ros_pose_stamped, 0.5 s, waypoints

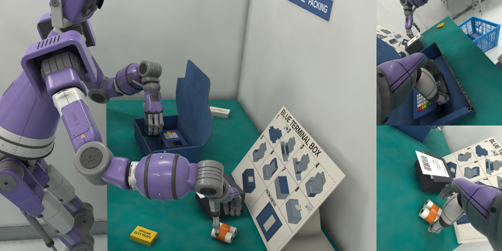R 490 -494 877, 14 -10 -98, 58 81 0, 80, tips 15 -1 125, 21 94 126, 4 95 125, -12 95 121. L 345 45 897, -5 0 -100, -13 99 0, 59, tips 15 -10 124, 21 -84 125, 4 -85 125, -12 -85 122. Base. Camera 159 -1407 1646, 20 87 -45, 98 -19 6
right_pose: {position: {x: 0.4897, y: -0.4942, z: 0.8769}, orientation: {x: 0.304, y: 0.949, z: -0.028, w: 0.082}}
right_gripper: {position: 0.0802}
right_thumb: {thumb_x: 0.0149, thumb_y: -0.0007, thumb_z: 0.1248}
right_index: {index_x: 0.0210, index_y: 0.0944, index_z: 0.1255}
right_middle: {middle_x: 0.0040, middle_y: 0.0945, middle_z: 0.1252}
right_ring: {ring_x: -0.0125, ring_y: 0.0950, ring_z: 0.1215}
left_pose: {position: {x: 0.3447, y: 0.0452, z: 0.8974}, orientation: {x: 0.067, y: -0.997, z: 0.000, w: 0.025}}
left_gripper: {position: 0.0590}
left_thumb: {thumb_x: 0.0154, thumb_y: -0.0103, thumb_z: 0.1244}
left_index: {index_x: 0.0213, index_y: -0.0839, index_z: 0.1252}
left_middle: {middle_x: 0.0040, middle_y: -0.0848, middle_z: 0.1254}
left_ring: {ring_x: -0.0124, ring_y: -0.0852, ring_z: 0.1219}
base: {forward: 0.0000, left: 0.0000, turn_left: 0.000}

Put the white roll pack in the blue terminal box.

right_pose: {position: {x: 0.4908, y: -0.4959, z: 0.8399}, orientation: {x: 0.304, y: 0.949, z: -0.028, w: 0.082}}
right_gripper: {position: 0.0805}
right_thumb: {thumb_x: 0.0150, thumb_y: -0.0010, thumb_z: 0.1248}
right_index: {index_x: 0.0210, index_y: 0.0946, index_z: 0.1255}
right_middle: {middle_x: 0.0040, middle_y: 0.0948, middle_z: 0.1252}
right_ring: {ring_x: -0.0125, ring_y: 0.0948, ring_z: 0.1215}
left_pose: {position: {x: 0.3450, y: 0.0453, z: 0.8497}, orientation: {x: 0.068, y: -0.997, z: 0.001, w: 0.024}}
left_gripper: {position: 0.0442}
left_thumb: {thumb_x: 0.0150, thumb_y: -0.0283, thumb_z: 0.1224}
left_index: {index_x: 0.0211, index_y: -0.0735, index_z: 0.1245}
left_middle: {middle_x: 0.0041, middle_y: -0.0792, middle_z: 0.1249}
left_ring: {ring_x: -0.0128, ring_y: -0.0824, ring_z: 0.1218}
